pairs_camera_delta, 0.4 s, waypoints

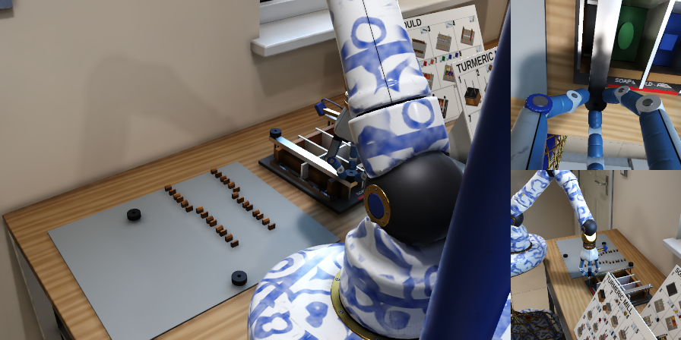R 198 4 1062, -1 84 54, 96 -15 25, 19, tips 0 -17 145, 15 9 145, -16 8 145. Base. Camera 662, 1 -84 -54

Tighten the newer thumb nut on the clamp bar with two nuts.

position x=+0 y=-1 z=+0 rotation rx=-0.1 ry=+41.9 rz=+26.5 grip=-15 thumb thumb_x=+0 thumb_y=+24 thumb_z=-13 index index_x=-31 index_y=-16 index_z=-23 middle middle_x=+29 middle_y=-17 middle_z=-22 | base forward=+0 left=+0 turn_left=+0.0
